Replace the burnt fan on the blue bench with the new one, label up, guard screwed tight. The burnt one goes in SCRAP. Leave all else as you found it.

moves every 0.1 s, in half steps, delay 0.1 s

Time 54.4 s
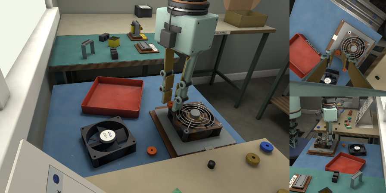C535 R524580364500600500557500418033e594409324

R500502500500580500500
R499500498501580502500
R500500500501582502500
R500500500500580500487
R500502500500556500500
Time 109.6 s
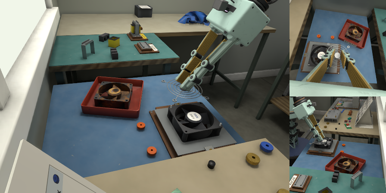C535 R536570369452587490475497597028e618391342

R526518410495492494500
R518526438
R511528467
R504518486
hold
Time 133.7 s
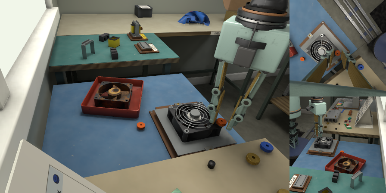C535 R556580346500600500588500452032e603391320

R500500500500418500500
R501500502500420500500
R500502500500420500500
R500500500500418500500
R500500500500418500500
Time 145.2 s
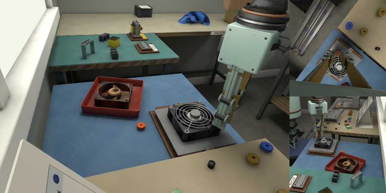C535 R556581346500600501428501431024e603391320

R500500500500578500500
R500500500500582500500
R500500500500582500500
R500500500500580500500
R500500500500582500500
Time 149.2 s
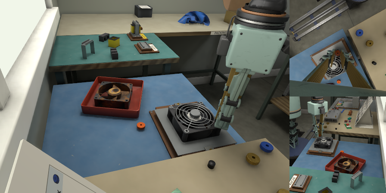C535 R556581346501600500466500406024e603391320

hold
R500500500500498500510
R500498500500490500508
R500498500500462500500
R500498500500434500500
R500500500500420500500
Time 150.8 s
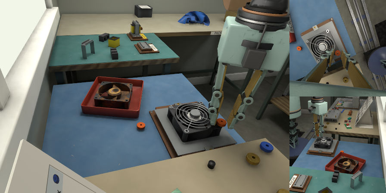C535 R556581346500600501598500479032e603391320

R500502500499420498500
R500502500500424500482
R502502499500450500500
R499502498500484500500
R500502500500526500500
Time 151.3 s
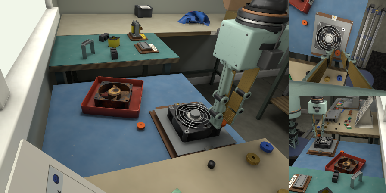C535 R556581346500600500592500539028e603391320

R500500500500562500500
R500500500500580500500
R500500500500582500500
R500500500500582500500
R500500500500582500500
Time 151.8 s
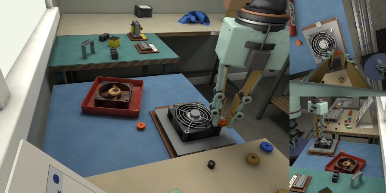C535 R556581346501600500596500472024e603391320

R500500500500582500500
R500500500500584500500
R500500500500584500500
R500500500500584500500
R502500499500568500500
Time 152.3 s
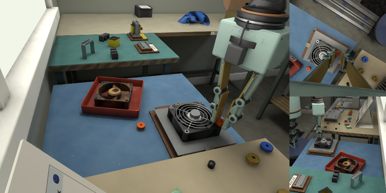C535 R556581346501600500549500413023e603391320

R502500499500536500500
hold
hold
R502500499500502500519
hold
hold
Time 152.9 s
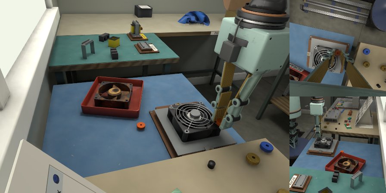C535 R556581346500600500536500407022e603391320

hold
hold
hold
hold
hold
R498486501
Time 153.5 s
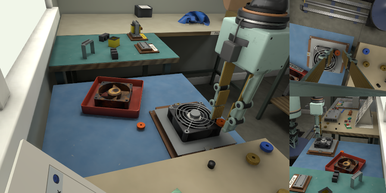C535 R556581346500600500535500406042e603391320

R498472501499496498500
R496466501499482498500
R488470502499468498500
R471478503499452498500
R454486507500438500500
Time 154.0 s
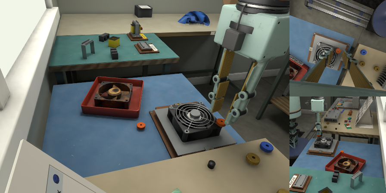C535 R554574347501600500550499414042e605387319

R440496509500428500500
R434498511500424500500
R428498514500424500500
R429500512501424502500
R427500512500422503500
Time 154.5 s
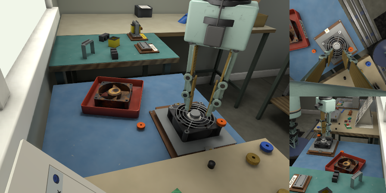C535 R537572350503600500594497465042e600393317

R427500512500422503500
R427502512501424504500
R431504511501424504500
R434510511501422504500
R438514510500424503500
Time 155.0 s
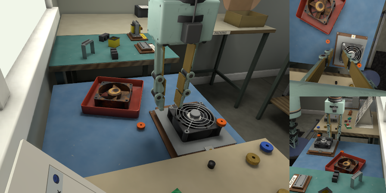C535 R518572353502600500593498537042e593404316

R445520509500424503500
R452526509501422504500
R458536506501422504500
R467542504501424504500
R475548505501426504500
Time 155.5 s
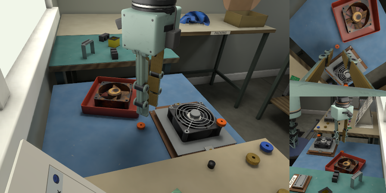C535 R505579355502600500545499590042e586418317

R485550504501432504500
R491544502500448503500
R498530501498466501500
R500514500501484502500
R502504499501496502500
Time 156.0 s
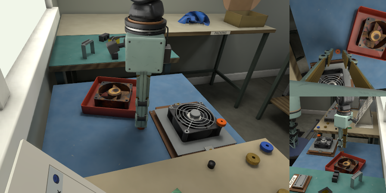C535 R502590356501600500497500600042e583429318

R502500499
hold
hold
hold
R500508500500486500500
R500516500500470500500
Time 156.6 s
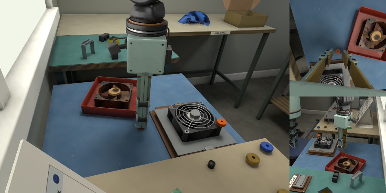C535 R502590356500600500497500600042e583428318

R500524500500452500500
R498526501500442500500
R498526501500448500500
R501520502498464501472
R501508502498482501500
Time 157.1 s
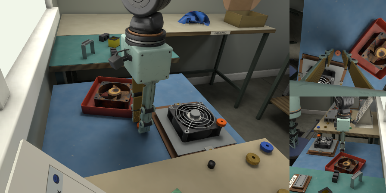C535 R502596356501600500457500590041e582433318

hold
R499502498500500500500
hold
R500500500
hold
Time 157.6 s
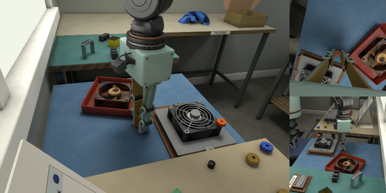C535 R502597356500600500449500586023e582434319

hold
R500482500
R500464500500498500500
R500452500500492500500
R500454500500480500500
R503448500500458500500
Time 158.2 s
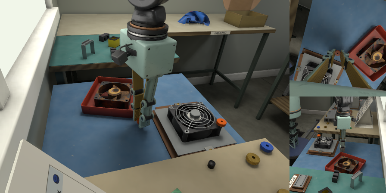C535 R502590356499600500446499584023e584426318

R504440502500436500500
R511438504500426497500
R516448507500422497500
R525456511500422497500
R533466511499424498500
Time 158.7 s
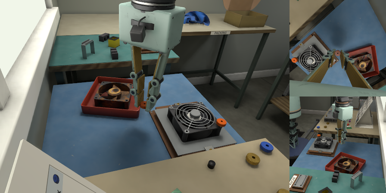C535 R504576357499600501409499542023e587416317

R544478515499426498500
R552490519499426498500
R555500522497426497500
R551508520497426497500
R543520516500428497500
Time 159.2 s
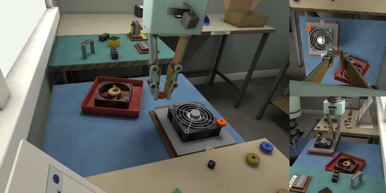C535 R516571361499600500404499473023e594406321

R533530511502430499500
R521532506502444499500
R510524502502466499500
R501512502502484499500
R498504501502494499500
